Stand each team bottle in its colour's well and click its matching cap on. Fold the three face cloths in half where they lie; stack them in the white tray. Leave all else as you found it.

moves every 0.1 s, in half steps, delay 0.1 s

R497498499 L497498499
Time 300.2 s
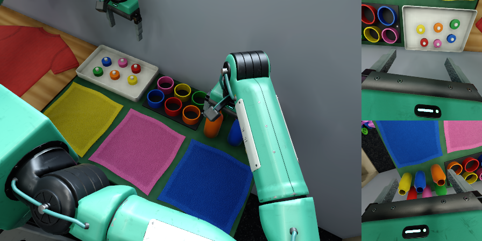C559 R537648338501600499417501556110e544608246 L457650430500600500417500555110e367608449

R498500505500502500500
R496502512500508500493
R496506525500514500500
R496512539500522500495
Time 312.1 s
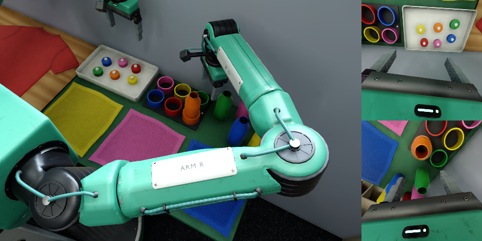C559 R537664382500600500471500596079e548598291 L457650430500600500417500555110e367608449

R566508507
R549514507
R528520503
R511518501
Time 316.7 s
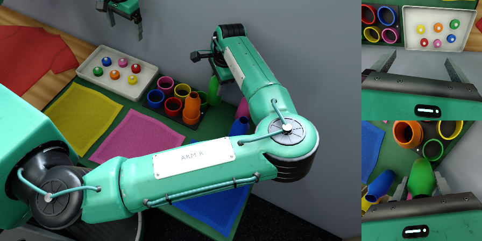C559 R534673392500600500471500596055e547599302 L457650431500600499417500555110e367608449

R455512528
R472518516
R487518506
R496510501
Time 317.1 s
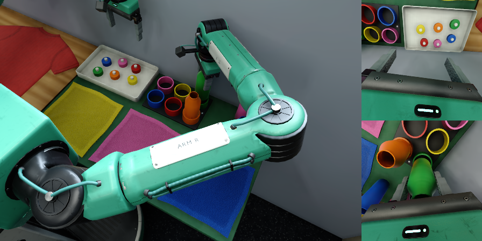C559 R527676398500600500471500596055e545600308 L457650431500600500417500555110e367608449

hold
hold
hold
R497502497
R499508496
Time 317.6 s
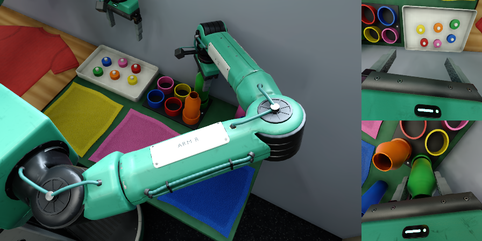C559 R526678398500600501471499596055e545601308 L457650430500600500417500555110e367608449

R499510496
R499508498
R497508499
R497508499
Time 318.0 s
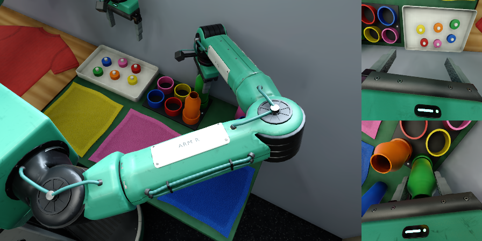C559 R527680397500600500471499596055e546602308 L457650430500600500417500555110e367608449

R498508501
R498508501
R497510499
R497510497
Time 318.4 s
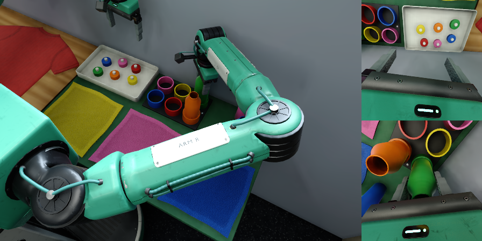C559 R527683398500600501471499596055e546603309 L457650430500600500417500555110e367608449

R499508498
R499508498
R497508499
R497508499
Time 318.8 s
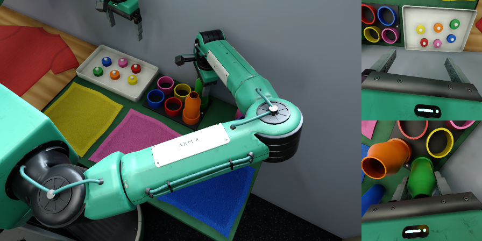C559 R527685397500600500471500596055e546604309 L457650430500600500417500555110e367608449

R497508499
R497510499
R497510499
R497508499e496500514
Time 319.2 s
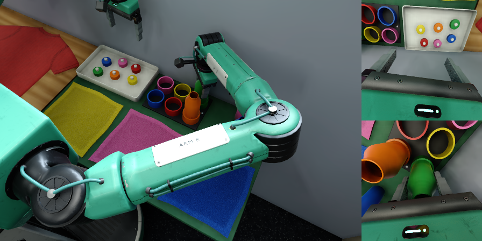C559 R527688397500600500471499596055e546606310 L457650430500600500417500555110e367608449

R498508501
R498508501
R497498499
hold
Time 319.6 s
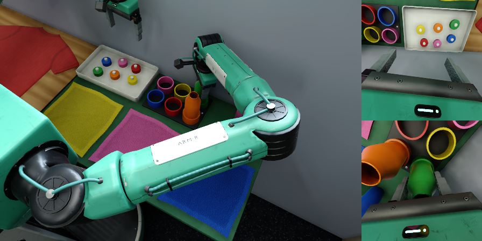C559 R526688398500600500471500596055e546605310 L457650430500600500417500555110e367608449

hold
hold
hold
hold
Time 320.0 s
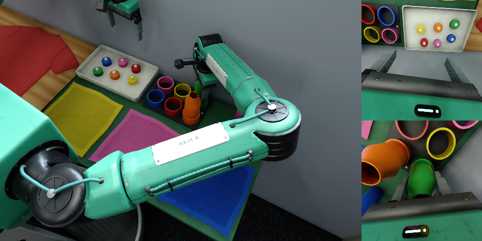C559 R527688398500600501470499596055e546605310 L457650430500600500417500555110e367608449

R499498498500500500524
hold
hold
hold
hold
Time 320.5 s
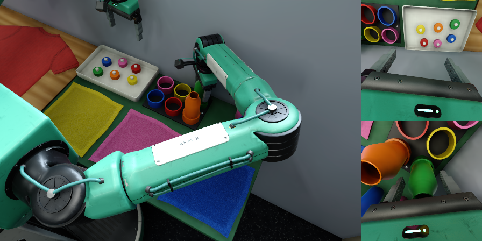C559 R527688397500600501470499596079e546605310 L457650430500600500417500555110e367608449

hold
R497490499
R497480499
R497466499
R498454501
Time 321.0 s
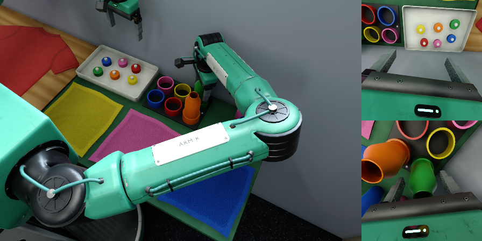C559 R527684397500600501470499596079e546603309 L457650430500600499417500555110e367608449

R498442501
R499432498
R504426492499500498500e495468491
R511428482e496468482
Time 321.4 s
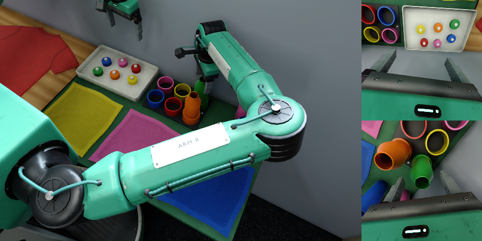C559 R527670397500600501471500596079e545598307 L457650430500600499417500555110e367608449

R525452462
R541480442
R549494434
R551498434
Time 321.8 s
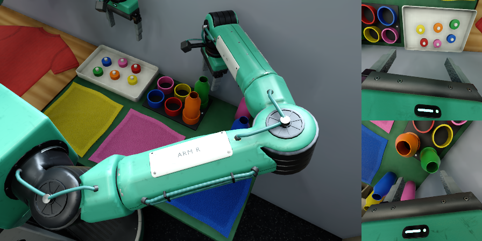C559 R536664386500600501471500596079e547597294 L457650430500600499417500555110e367608449

R548498435e508510436
R548498435e504506437
R549496433
R547498433
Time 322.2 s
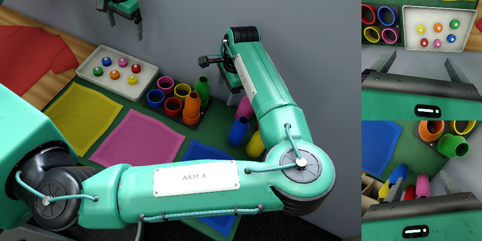C559 R545664373500600500471500596079e549600278 L457650430500600499417500555110e367608449

R544498438
R541502446
R532510457
R521516469
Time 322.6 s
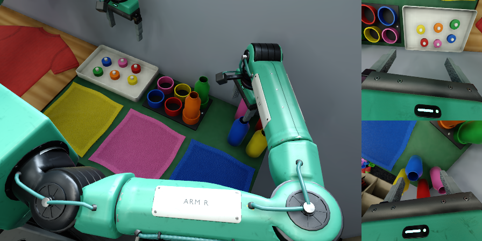C559 R556665360500600500471500596079e548604266 L457650430500600500417500555110e367608449

R511518483
R502516495
R499508498
hold
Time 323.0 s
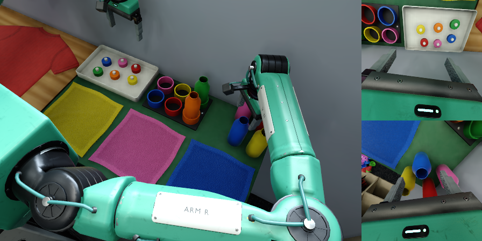C559 R558669357500600500471500596079e549606264 L457650430500600499417500555110e367608449

hold
R495512498
R493528498
R494544500e503502514
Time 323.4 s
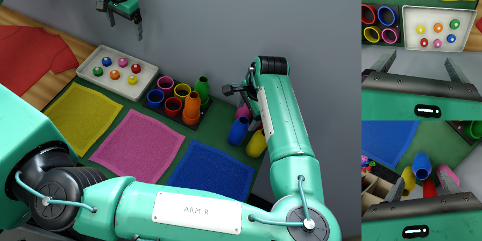C559 R558672356500600500471500596079e549607264 L457650430500600500417500555110e367608449

R494554500
R496558499
R496558499
R497548499
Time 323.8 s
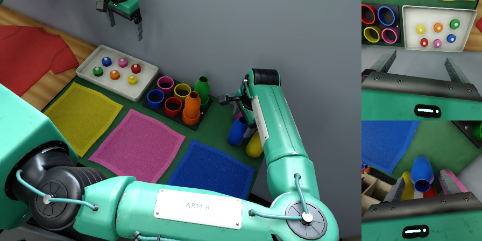C559 R557685357500600500471500596079e549610266 L457650430500600500417500555110e367608449

R497532499
R497514499
hold
hold
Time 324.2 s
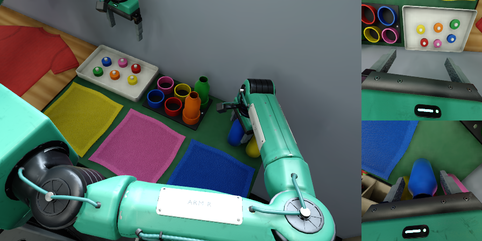C559 R558690356500600500471500596079e550611266 L457650430500600500417500555110e367608449

R496498501500500500496
hold
R497498499500500500496
hold
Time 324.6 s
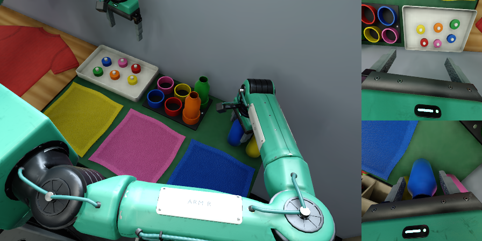C559 R557690357500600500471500596071e550611267 L457650430500600500417500555110e367608449

R497496499500500500496
hold
R498498501500500500496
hold
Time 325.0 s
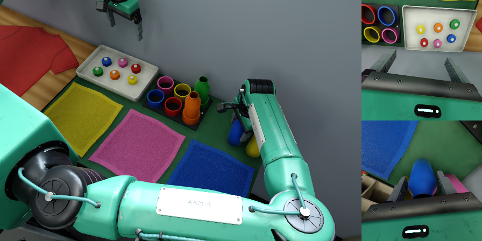C559 R558690357500600500471500596063e550611267 L457650430500600500417500555110e367608449

R497498499500500500496
hold
R497496499499500498496
hold
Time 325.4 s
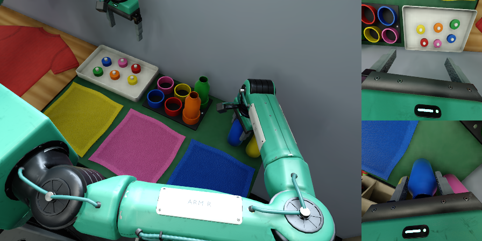C559 R558690357500600499471501596055e550611267 L457650430500600500417500555110e367608449

R496498499500500500496
hold
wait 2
R498490501 L492500503
R498482501 L487502505500500500496
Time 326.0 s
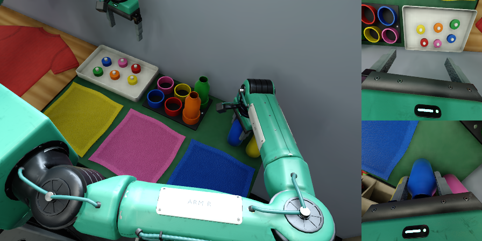C559 R557690357500600499471500596055e550611267 L457650431500600500417500555110e367608449

R497472499 L482506508
R497466499 L477510512500500500493
R497458499 L469514515
R497450499 L463518517500500500494
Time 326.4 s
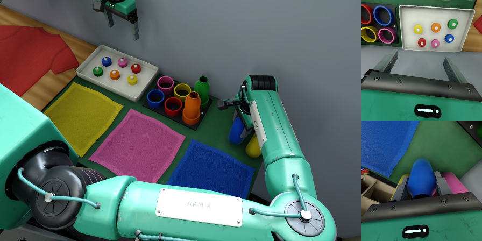C559 R558684357500600500471500596055e549610265 L453652433499600500417500555102e362610450

R497440499e497480497 L458520521
R497432499e496476501 L455522524499500498495
R496424499e497478503 L453522524
R496418501e497478503 L452522527502500499494
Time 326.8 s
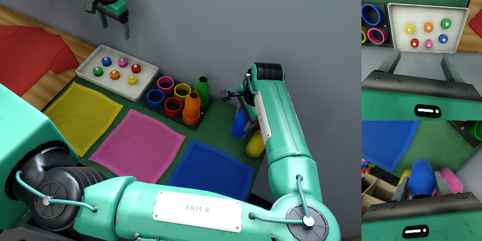C559 R557669356500600500471500596055e548605264 L443658438500600499417501555091e351613452

R491412505e496474508 L453524524
R480412509e496470514 L453526524500500500495
R462420519 L455528524
R443432530 L459534522500500500494
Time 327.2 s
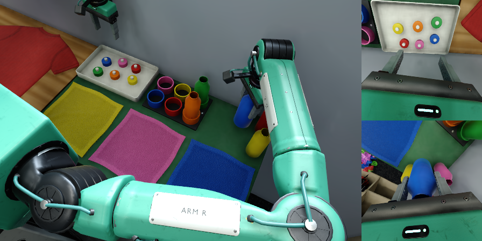C559 R553650359500600500471500596055e547599266 L434664444500600500417500555080e341617452

R428456537 L464540519
R419476542 L470544517500502500495
R416490544e495470554 L477548512
R416498544e494470557 L484550508500500500495e487518498
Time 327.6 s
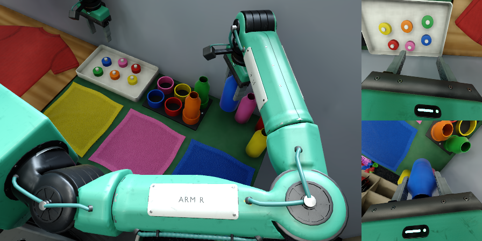C559 R539644367500600500471500596055e547593276 L428673448500600500417500556069e334622451

R416498544e493474561 L489548504e494516500
R416498544e491476566 L494542500
R416498544e488478570 L497534499
R416498544e484476571 L499528498500500500496
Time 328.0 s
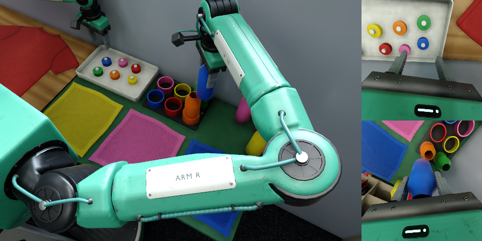C559 R520644378500600500471500596055e545587290 L426683449500600500417500556064e333625451

R416498544 L499520498
R417498543 L499512498
R417502543
R419508542e471484577 L499500498
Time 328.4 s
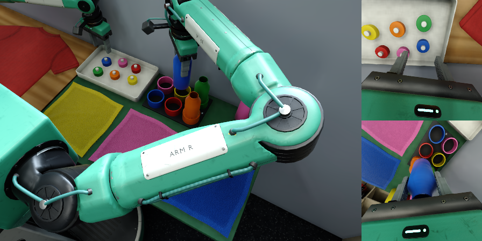C559 R499644389500600500471500596055e540582306 L426688449500600500417500556060e333627451

R422524539e471490575
R431542534e476506572
R450560526e483520561
R469570515e492528545 L499498498
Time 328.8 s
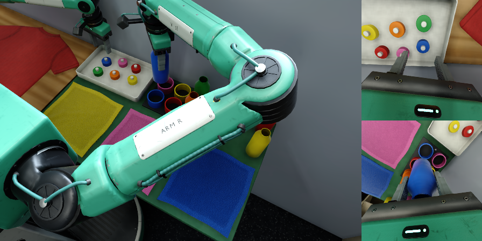C559 R486651397501600500471500596055e535582321 L426688449500600500417500556060e333627451

R483570506e498532532
R494562500e501530523
R499554498500502500500e503528516
R499548498e503526514
